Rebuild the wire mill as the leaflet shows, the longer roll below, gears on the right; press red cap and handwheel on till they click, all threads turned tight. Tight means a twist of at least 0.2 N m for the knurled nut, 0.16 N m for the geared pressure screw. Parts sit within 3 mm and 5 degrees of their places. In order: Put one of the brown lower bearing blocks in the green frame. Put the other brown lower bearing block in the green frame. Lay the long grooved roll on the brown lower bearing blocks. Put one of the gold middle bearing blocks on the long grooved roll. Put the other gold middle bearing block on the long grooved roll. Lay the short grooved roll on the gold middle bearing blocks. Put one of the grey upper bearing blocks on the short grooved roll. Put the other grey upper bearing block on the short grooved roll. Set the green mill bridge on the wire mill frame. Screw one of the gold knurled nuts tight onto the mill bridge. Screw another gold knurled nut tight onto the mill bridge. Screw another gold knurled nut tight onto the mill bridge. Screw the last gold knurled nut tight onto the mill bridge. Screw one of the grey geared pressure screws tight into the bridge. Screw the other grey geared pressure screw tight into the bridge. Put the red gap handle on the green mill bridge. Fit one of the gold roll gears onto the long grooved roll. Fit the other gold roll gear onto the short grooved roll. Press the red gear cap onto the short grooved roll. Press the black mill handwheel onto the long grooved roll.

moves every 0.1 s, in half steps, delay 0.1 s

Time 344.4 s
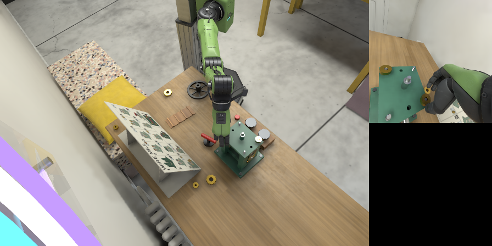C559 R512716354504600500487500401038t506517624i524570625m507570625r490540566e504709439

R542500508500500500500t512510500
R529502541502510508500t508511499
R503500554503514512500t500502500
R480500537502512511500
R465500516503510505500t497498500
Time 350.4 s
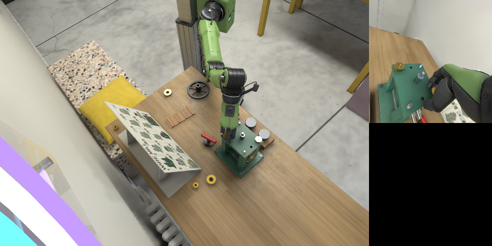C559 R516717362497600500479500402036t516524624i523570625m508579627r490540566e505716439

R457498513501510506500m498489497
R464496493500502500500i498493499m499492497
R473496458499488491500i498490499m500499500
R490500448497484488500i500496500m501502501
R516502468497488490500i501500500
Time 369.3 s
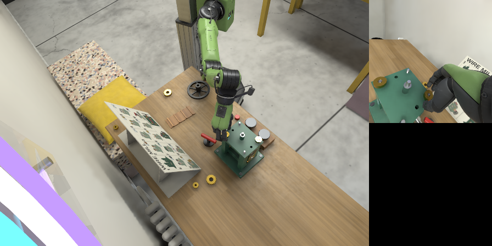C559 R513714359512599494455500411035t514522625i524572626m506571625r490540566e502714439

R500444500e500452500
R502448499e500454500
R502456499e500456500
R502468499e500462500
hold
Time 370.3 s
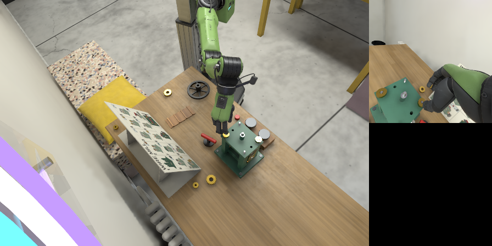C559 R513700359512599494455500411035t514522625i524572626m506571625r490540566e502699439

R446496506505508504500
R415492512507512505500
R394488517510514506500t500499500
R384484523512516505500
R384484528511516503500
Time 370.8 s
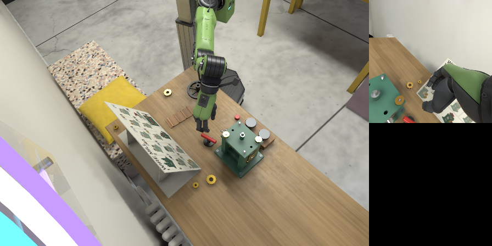C559 R490697363508600500445505416040t515520625i524574626m506574625r490540566e491696439

R385484530510516501500
R385486530508516502500
R386486531506516503500
R386488534505516501500
R387490536505516501500
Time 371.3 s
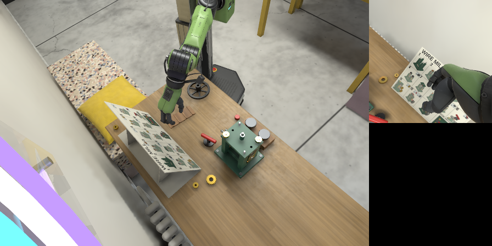C559 R462694370507600506435509425040t515520625i524574626m506574625r490540566e478692441

R387490536504516502500
R387490536501516506500
R388488537500516507500
R390484538501514509500
R391482540499514510500
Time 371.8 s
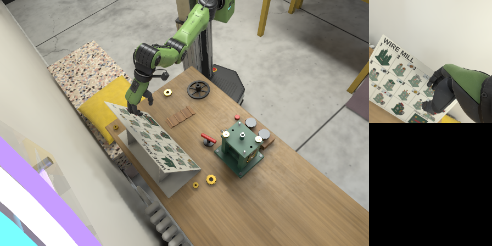C559 R432691380505600507424508435040t515520625i524574626m506574625r490540566e463688447

R392478544496514509500
R394478548494514510500
R396476551493514508500
R398478555492512507500
R398480559493512504500
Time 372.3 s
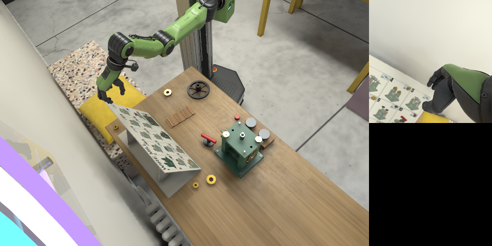C559 R400685394497600502416499446040t515520625i524574626m506574625r490540566e447683458

R403486561493512504500
R425492550494508501500
R452498533496506500500
R477498516
hold
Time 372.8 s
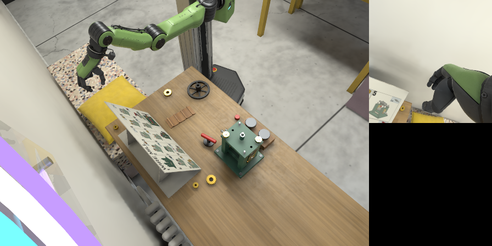C559 R383684405496600497412496453040t515520625i524574626m506574625r490540566e440682465

hold
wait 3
R502500499
hold
R502500499
hold
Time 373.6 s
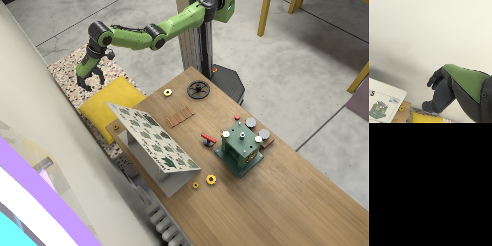C559 R383684405496600498412495453040t515520625i524574626m506574625r490540566e440681465

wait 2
R501500502
R501508502e500510500
R500520500e500522500
R500532500e500534500
R500542500e500540500
R501550502e500546500
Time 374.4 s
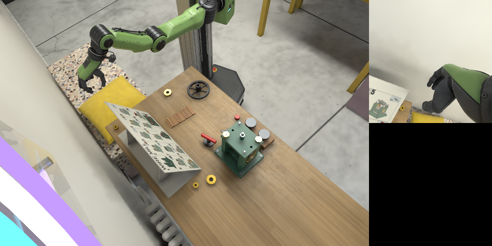C559 R383688405496600498412495453040t515520625i524574626m506574625r490540566e440685465

R501558502e500546500
R501552502e500546500
R503548501e500546500
R504544502e500544500
R502548503e500544500
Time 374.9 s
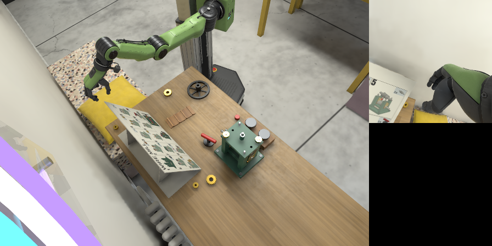C559 R383702404497600498412497452040t515520625i524574626m506574625r490540566e440698465

R502548503e500544500
R501546502e500544500
R501546502e500544500
R502546503e500544500
R502548503e500544500
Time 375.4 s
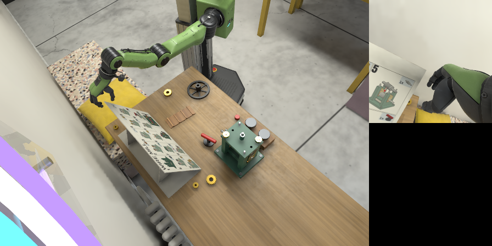C559 R383714405497600498412497453040t515520625i524574626m506574625r490540566e440710465

R501548502e500546500
R501546502e500544500
R504546502e500544500
R504546502e500544500
R501544502e500544500
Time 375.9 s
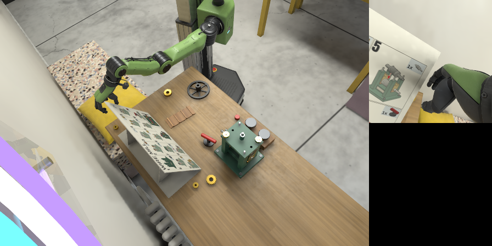C559 R383726405497600498412497453040t515520625i524574626m506574625r490540566e440723465

R501536502e500544500
R501524502e500534500
R501512502e500516500
hold
hold
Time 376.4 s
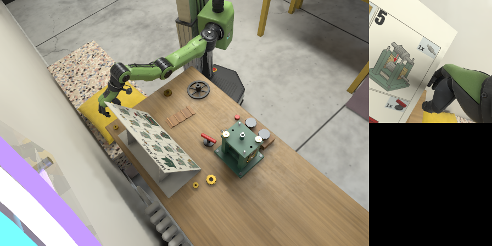C559 R383735405496600498412495453040t515520625i524574626m506574625r490540566e440732465

hold
hold
R487514501494504494500
R474532499490506490500
R467556487495502491500
R472570475503496498500
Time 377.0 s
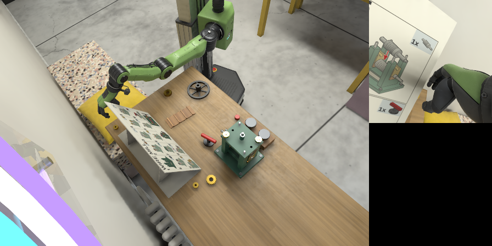C559 R380738405500600494411497455040t515520625i524574626m506574625r490540566e439733466

R486556471507490505500
R496532477509488508500
R500512488
hold
hold
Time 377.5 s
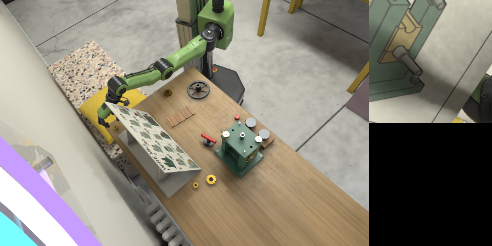C559 R377750399498600499414498449040t515520625i524574626m506574625r490540566e441733464

hold
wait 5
R496490509498494501500
R495480519498490501500
R492488530501482497500
R491502533502474496500
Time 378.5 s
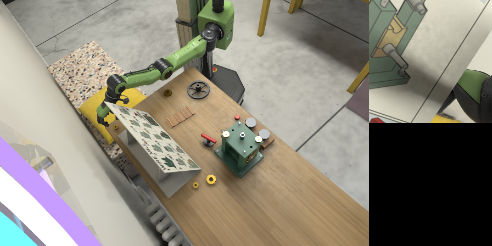C559 R376748401498600498416497446040t515520625i524574626m506574625r490540566e440734465

R491510536502470496500
R494512534503470498500
R497510527502476499500
R499506519500484500500
R499502510500492500500
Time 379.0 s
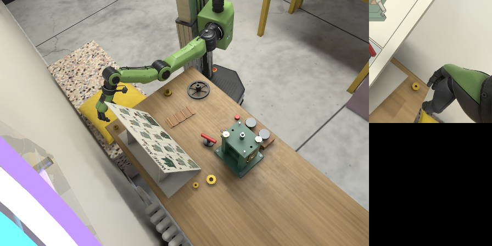C559 R374749409500600500432500427040t515520625i524574626m506574625r490540566e436740468

hold
R501500502
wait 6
R500492500500504500500
R503484501499506503500
R503480501499508503500
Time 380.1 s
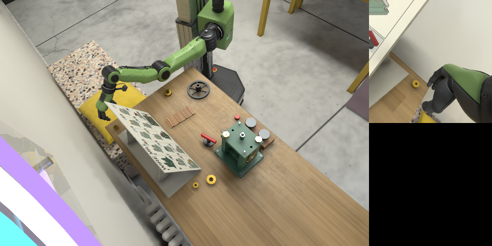C559 R374749411500600500434500425040t515520625i524574626m506574625r490540566e436740468

R500484500499506503500
R500492500498504501500
R500496500
hold
hold
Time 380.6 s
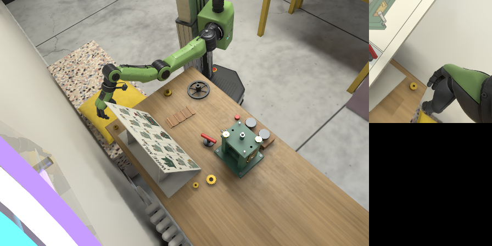C559 R374746411498600499430498428040t515520625i524574626m506574625r490540566e436739468

B500500499
B500500489
B500500472
R496500505 B500500455
B500500446
R498500504 B500500447
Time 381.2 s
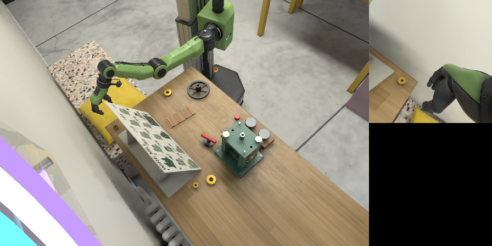C559 R360746424498600499424498435040t515520625i524574626m506574625r490540566e425739477

B500500459
B500500479
R504498495
hold
hold
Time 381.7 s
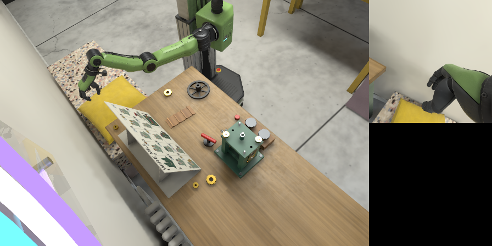C559 R346746440498600499418498443040t515520625i524574626m506574625r490540566e418739484

hold
hold
R516502479502494499500
R531504454501490497500
R550506427501484497500
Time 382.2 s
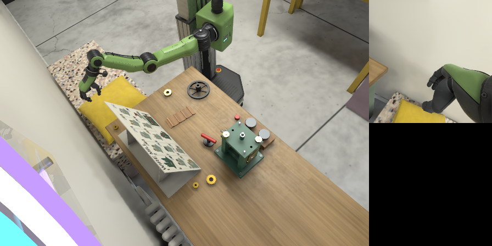C559 R347746437499600500419499442040t515520625i524574626m506574625r490540566e419739483

R563508410502478499500
R573508402502476499500
R576508403502476499500
R576508407499476498500
R573508411497478499500
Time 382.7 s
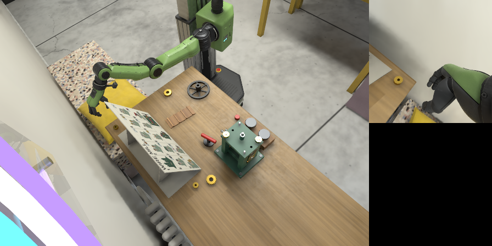C559 R364748414500600501431501427040t515520625i524574626m506574625r490540566e427738471

R558506432498482501500
R539502456498488501500
R518500480
hold
hold
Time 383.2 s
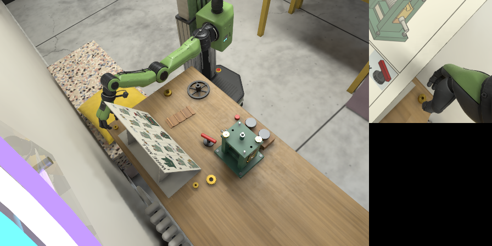C559 R377750398500600500442500419040t515520625i524574626m506574625r490540566e434738464

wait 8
R499500503
hold
hold
hold
R499504503500492500500t500501500i500499500m500498500
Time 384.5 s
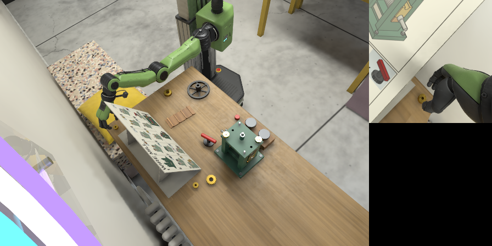C559 R377750399500600500442500419040t515520625i524574626m506574625r490540566e433738464

R499512503500486500500
R499516503500480500500m500499500
R500518500500478500500
R500520500500476500500
R501522502500476500500
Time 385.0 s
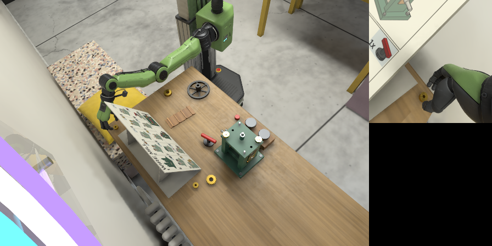C559 R376753399500600500453500412038t515520625i524573626m506573625r490540566e433738465

R501526502500476500500
R500528500500478500500
R502524499500482500500
R500516500500488500500
R500508500500494500500
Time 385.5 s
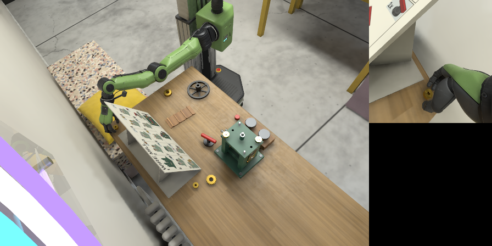C559 R377760399500600500472500404038t515520625i524573626m506573625r490540566e432739465

hold
R500502500
Ri500499499
Rt500504500i500494500m500496500
Rt500511500i500488500m500488500
Rt500507498i500497499m500497499r500500499
Rt501515497i499494498m500494498r500500497
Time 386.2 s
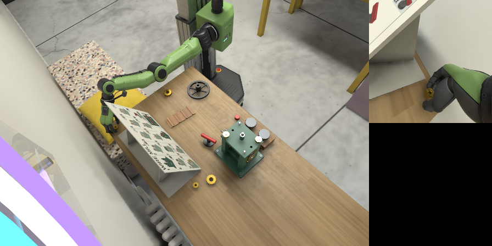C559 R377761399500600500475500403030t515523625i524568626m506568625r490540566e432739466

Rt501519495i499492498m500492497
Rr500500497
Rt501514496r500500497
Ri499492498
Rr500500497
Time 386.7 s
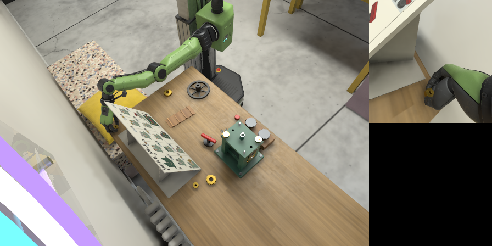C559 R377761399500600500475500403018t515532624i524564625m507565625r490540562e432739466

hold
Rr500501497
R500498500500502500500
R498486501500510500500
R498470501500520500500t501511497i499494498m499494498r500501498
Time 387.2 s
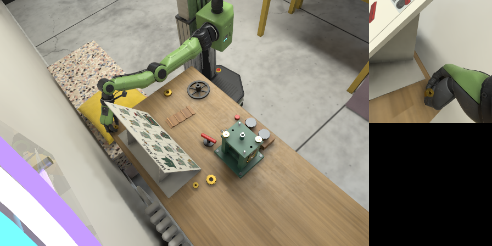C559 R377761399500600500474500404018t515532624i524564625m507565625r490541558e432739466

R499452503501534502500t501509497i499495498m499495498
R496440505499544505500r500501499
R482424513494546513500t501510497r500501500
R470410520490544522500t501512497i499494499m500494498
R471396522486538531500t501510497i499495499m500495498
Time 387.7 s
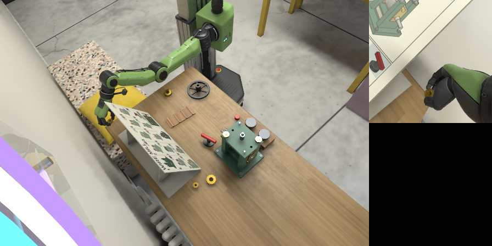C559 R373745401493600498442494418018t515531624i524564625m506565625r490543556e433738465

R481386518483532535500t501512497i499494499m500494498
R494382513480528537500t501514496i499493498m500493498
R505382504478522538500m500493497
R517384497476516539500t501515495i499491497m500492497
R528386488475512540500
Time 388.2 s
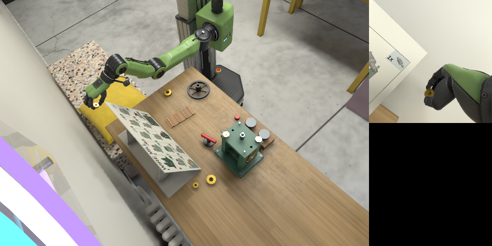C559 R370714404459590487431460440018t516531624i523564625m506564625r490543556e430735468

R536390482474506538500
R544394477474500538500
R550398471474494538500
R556404465475490537500
R562410459475486537500
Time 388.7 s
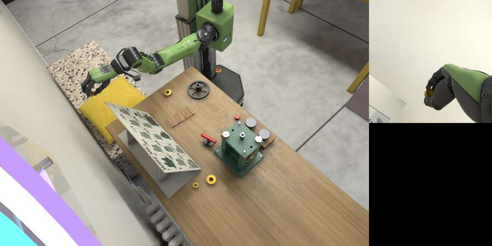C559 R380685397431565469451425455017t515531624i524563625m506564625r490543556e429729471

R564414456477482536500
R569420451477476536500
R572426449479472535500
R577432449481468534500
R580438447483466535500
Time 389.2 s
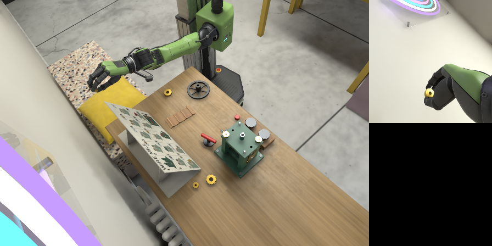C559 R398663383423531444487407466017t515531624i524563625m506564625r490543556e430722472

R581446448485462534500
R582454450488458530500
R581464456490456527500
R577474462493456525500
R573482467495456524500
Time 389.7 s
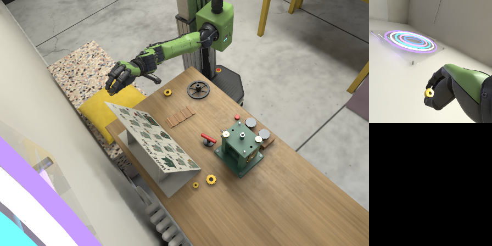C559 R421650369444504417524405479017t515531624i524563625m506564625r490543556e432715472

R572490472499456522500
R569498479502456520500
R567506484506456518500t500513496i499494498m500493498
R566512490510456517500t501515496i499493498
R565518497512456516500t501513496
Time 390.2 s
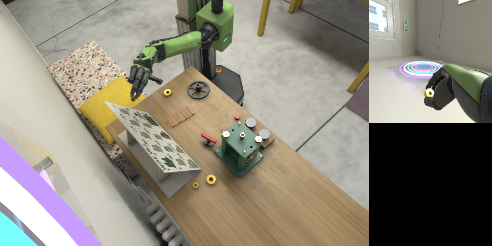C559 R441649362481499402547412492018t515531624i524563625m506564625r490543556e436710472

R565524504516456516500t501515495m500492497
R563530510520456514500t501514496m500493497
R563534517522456515500t501515495m500492497
R564540523528458516500t501516495i499492498
R563544526532460519500m499492497
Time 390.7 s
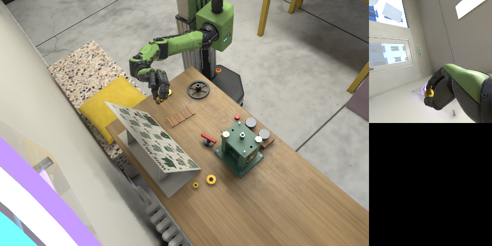C559 R460657364520516403560420500018t515531624i524563625m507564625r490543556e441705471

R565546532534462519500
R564548535538466517500
R563548537539470519500
R566550538541474523500
R566550538542476524500
